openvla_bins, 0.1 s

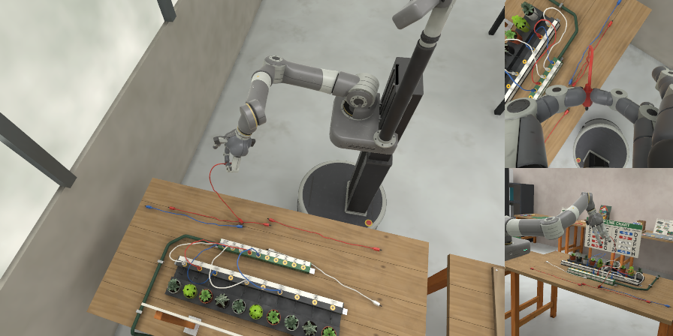R -103 -17 1326, -38 61 70, -24 -79 56, 5, tips 0 -16 158, 30 96 176, 0 12 161, -30 95 176. Base. Camera 1547, -9 -50 -86

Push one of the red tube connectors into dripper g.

109 118 133 130 124 125 0 128 128 128 128 128 128 128 128 128 128 128 128 128 128 128
